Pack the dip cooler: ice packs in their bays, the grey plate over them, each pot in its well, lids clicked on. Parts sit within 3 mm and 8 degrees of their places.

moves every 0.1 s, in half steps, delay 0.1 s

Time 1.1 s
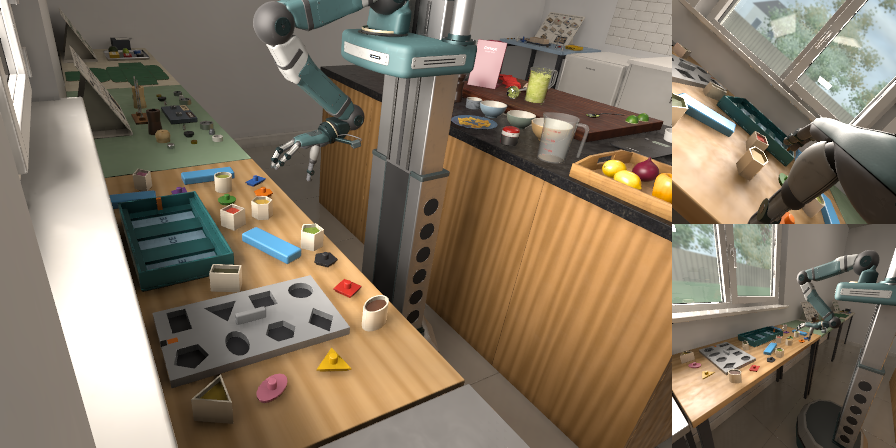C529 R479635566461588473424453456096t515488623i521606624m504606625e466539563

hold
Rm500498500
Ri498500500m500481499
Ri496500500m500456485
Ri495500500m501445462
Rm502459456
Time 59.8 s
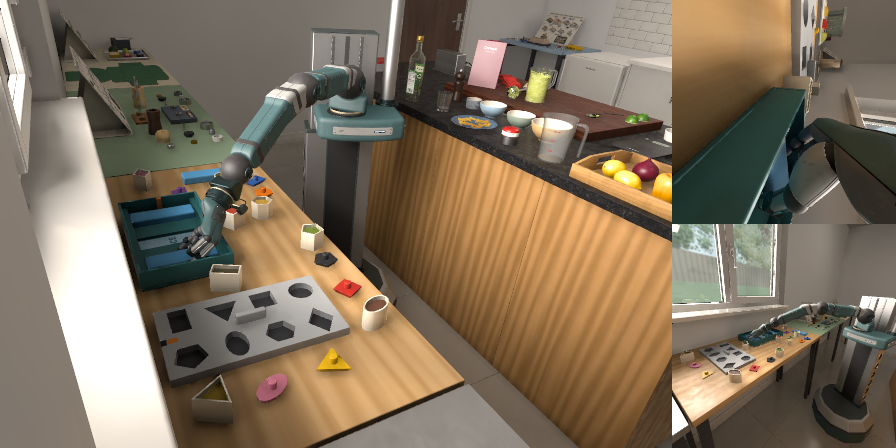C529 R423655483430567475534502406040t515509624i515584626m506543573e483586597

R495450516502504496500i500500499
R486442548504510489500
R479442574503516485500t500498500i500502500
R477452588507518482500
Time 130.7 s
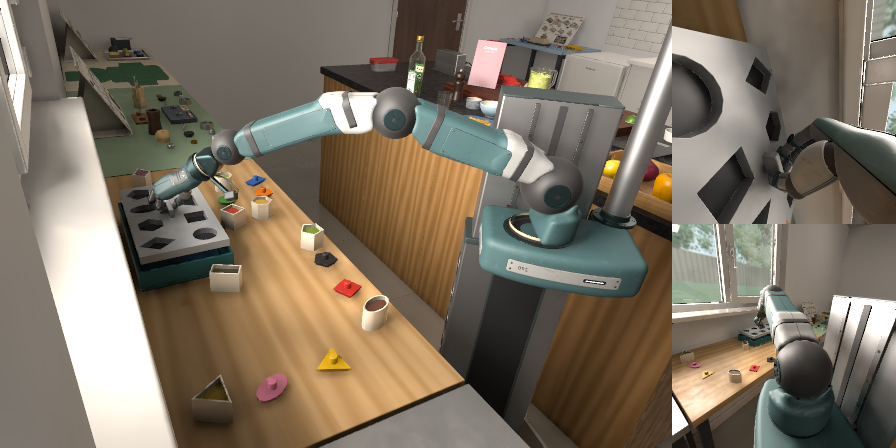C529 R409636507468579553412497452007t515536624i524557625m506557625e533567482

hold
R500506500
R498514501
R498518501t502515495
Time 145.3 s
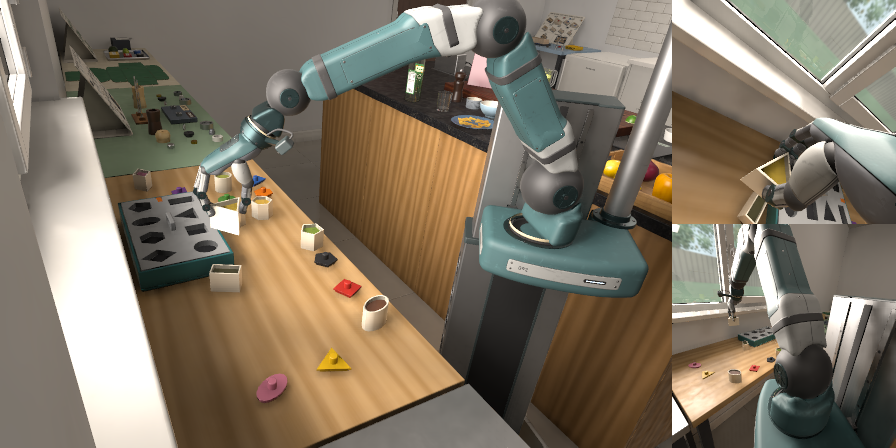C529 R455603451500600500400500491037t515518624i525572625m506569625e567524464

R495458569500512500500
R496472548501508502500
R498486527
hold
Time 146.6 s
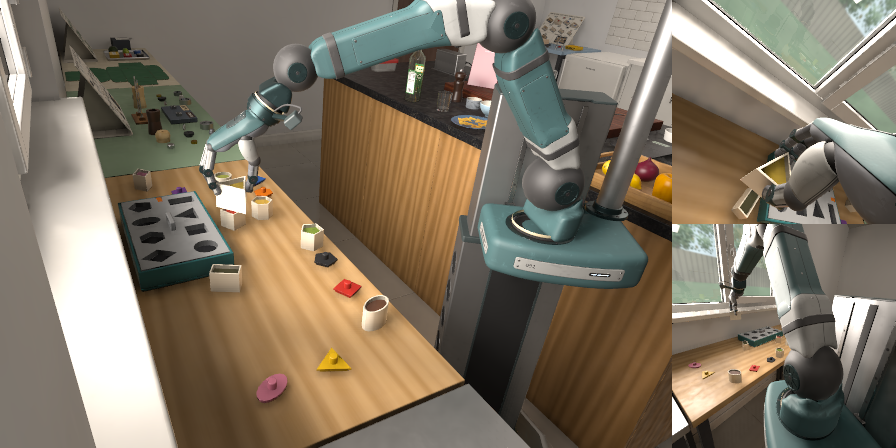C529 R459595448500600500401500486037t515518624i525572625m506569625e572522468

B479499570
B480499568
B482499561
B484499550
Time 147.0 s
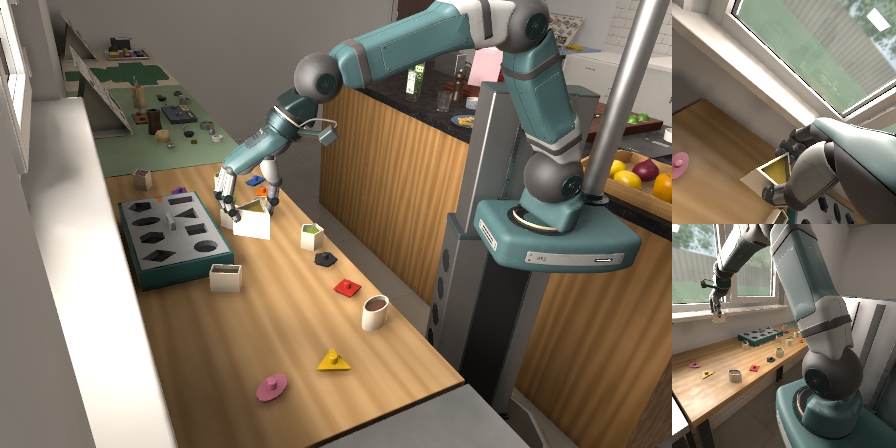C529 R471595426500600500406500466037t515518624i525572625m506569625e578522468

B489499536
R498500501 B494500519
B496500507
R500500500t501516497i497491498m500492498 B490500509
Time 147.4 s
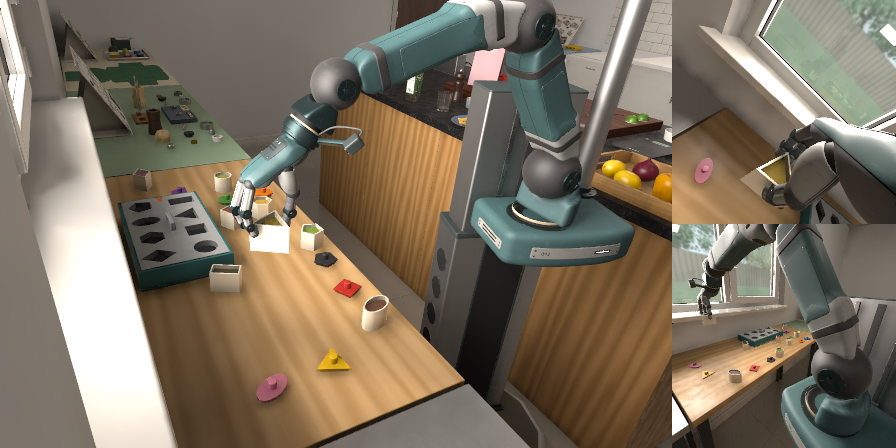C529 R478595417500600500409500458037t515518624i525572625m506569625e581522469

R500498503 B479499519
R501496504 B467499530
R501498502 B457498538
B449498546
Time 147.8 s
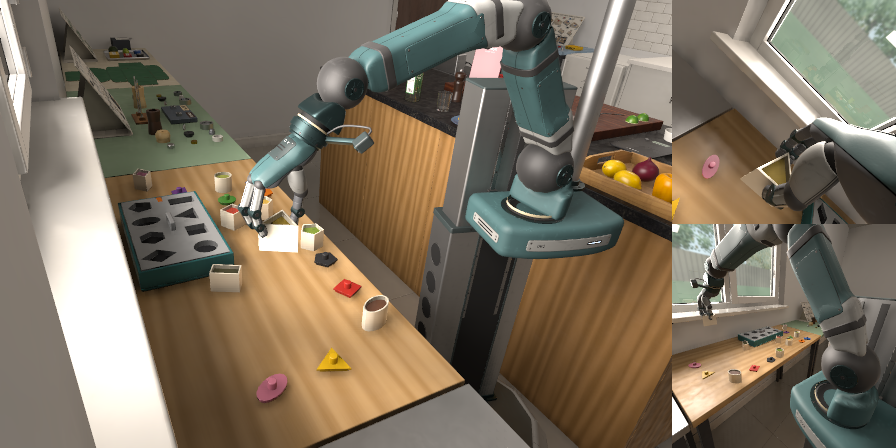C529 R482595418500600500412500452038t515518624i524572625m506569626e581522475

B442497553
B437497558
B434496561
R500500500 B433496562
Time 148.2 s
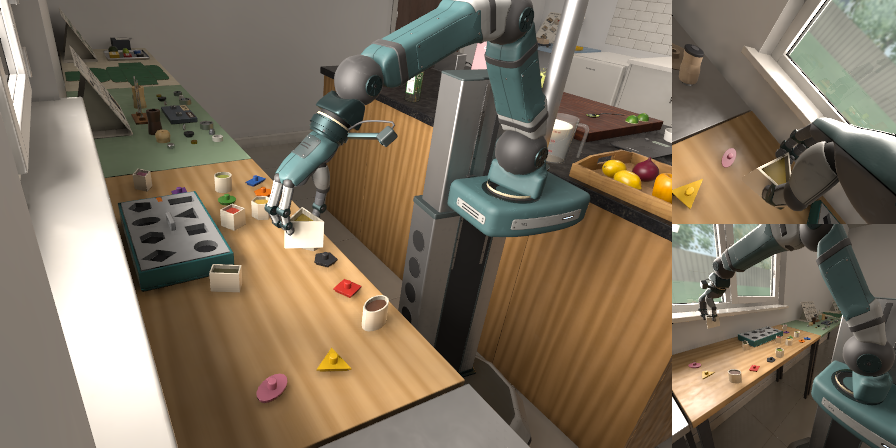C529 R492595422500600500422500438038t515518624i524572625m506569626e580522493

B433496561
B436496558
B441497554
B448497547
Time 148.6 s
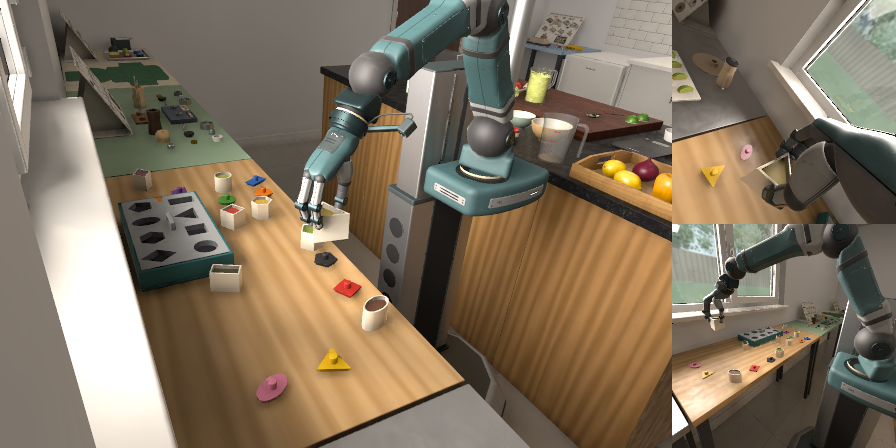C529 R502595427500600500434500425038t515518624i524572625m506569626e576522514

B457498539
R500500497 B466498530
B477499520
B488499510
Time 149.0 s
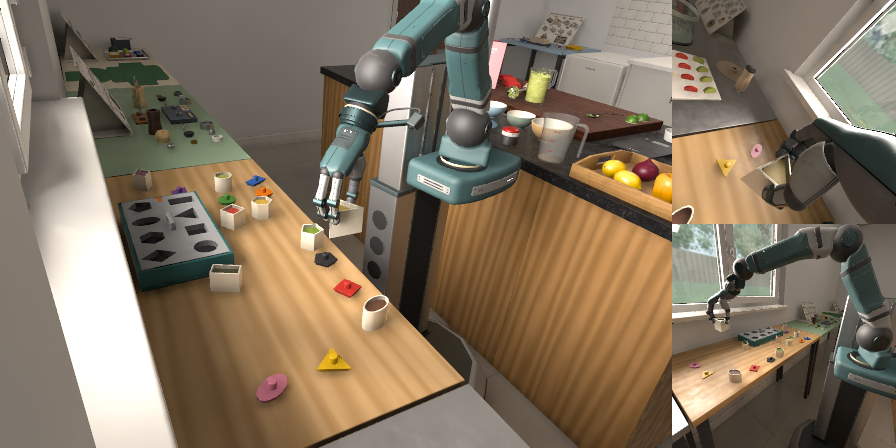C529 R507595432500600500443500418038t515518624i524572625m506569626e570522527

R500500500 B492499501
B485499494
B471500485
B458500474
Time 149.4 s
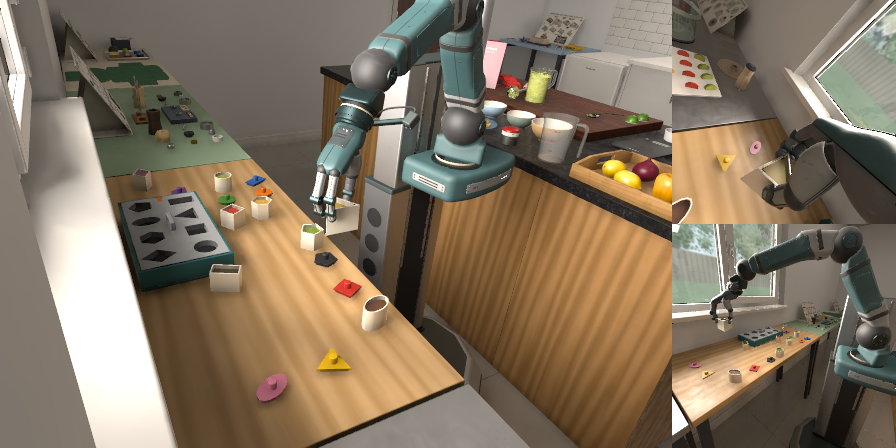C529 R504595436499600500443500418038t515518624i524572625m506569626e567522532

R495498504499502498500 B448501468
B442502465
B441502464
B444502467
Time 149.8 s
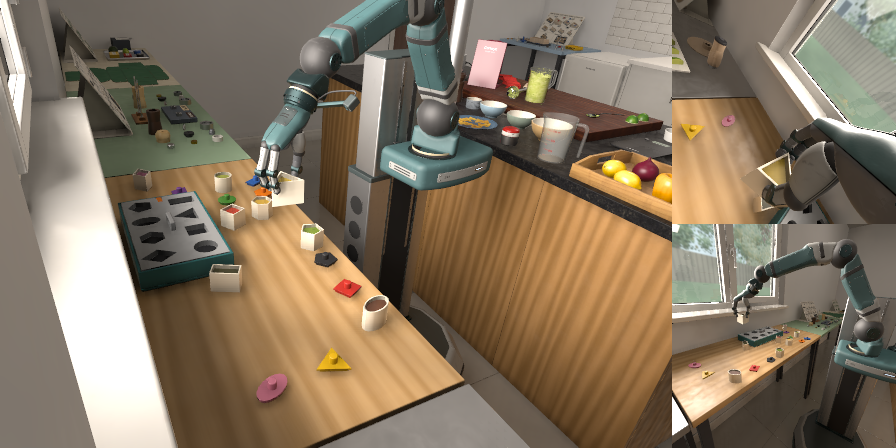C529 R477595462500600500435500424038t515518624i524572625m506569626e551522550

B451501471
B462501478
B476501485
R502500496t500516497m501492498
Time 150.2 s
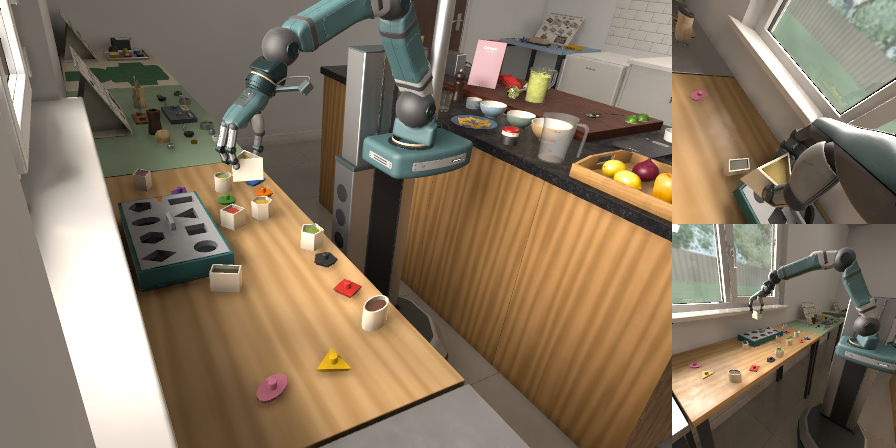C529 R457595486500600499430500429038t515518624i524572625m506569626e536522569

R504500495
hold
hold
hold
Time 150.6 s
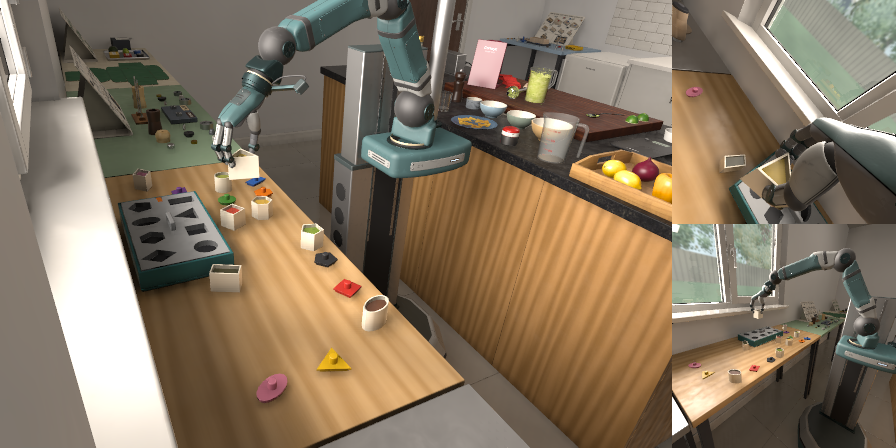C529 R456595487500600500430500429038t515518624i524572625m506569626e534522571

hold
R502500499
hold
hold
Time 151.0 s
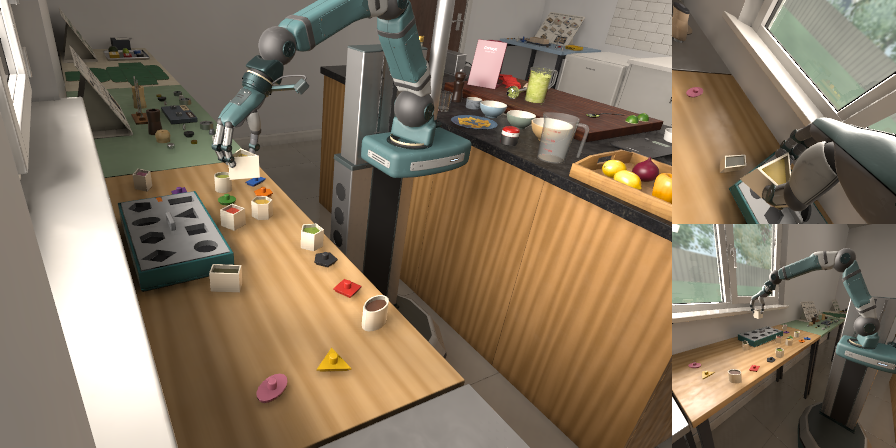C529 R456595486500600500430500429038t515518624i524572625m506569626e534522571

R488510511500502500500 B500500500
R471522525500506500500
R450538540500510500500
R437548553500514500500
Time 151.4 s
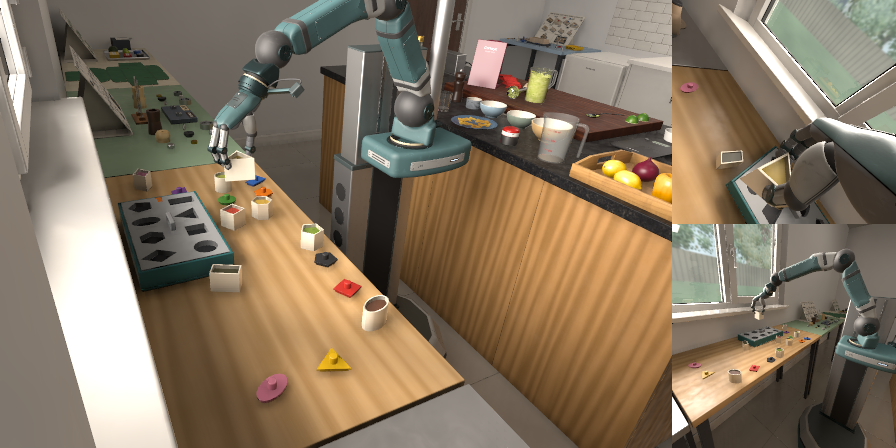C529 R452598490500600500428500431038t515518624i524572625m506569626e533522571

R431552558500516500500
R429554562501516502500
R429554562501514502500
R429556562501514502500
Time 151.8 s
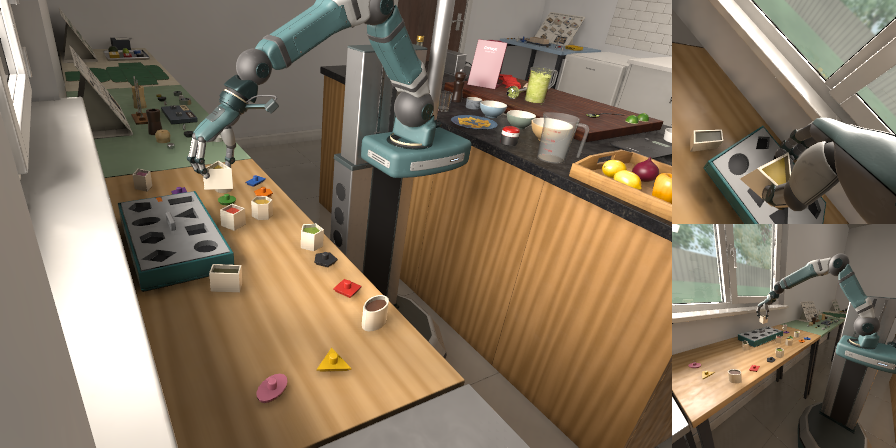C529 R438610502500600500420500440038t515518624i524572625m506569626e526526572

R426556561500516503500
R429556562500516503500
R434556558501514502500
R440556553501512502500
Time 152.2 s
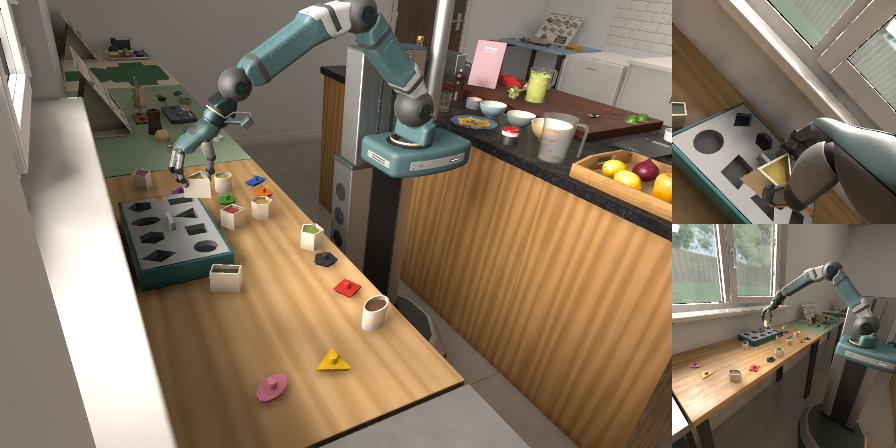C529 R423622515499600500414499449038t515518624i524572625m506569626e517531573

R453552541501508502500
R467550530501506502500
R482544516
R493540508
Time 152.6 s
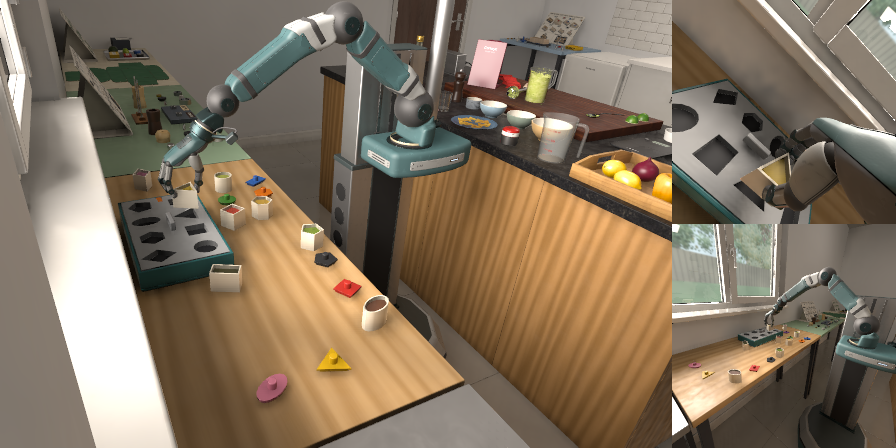C529 R414633522499600501411499454038t515518624i524572625m506569626e508538574

R500524503
hold
hold
hold
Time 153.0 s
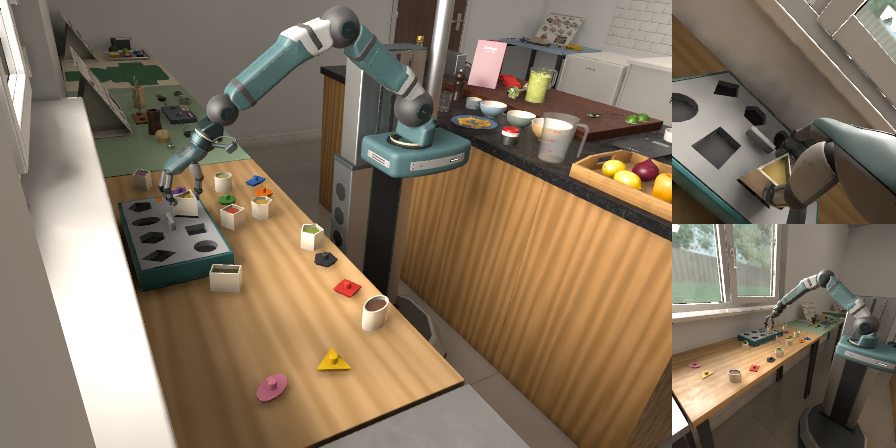C529 R414638523499600501411499454038t515518624i524572625m506569626e506540573

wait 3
R498506501
R498512501
R500514500
R501514502
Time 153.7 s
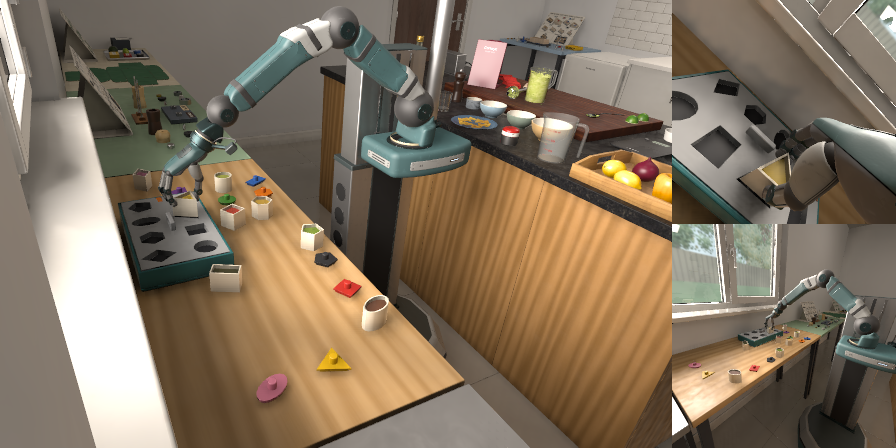C529 R414639523499600501411499454038t515518624i524572625m506569626e506541573

R501518502t499516497m501492497
R500520500
R500512500
hold
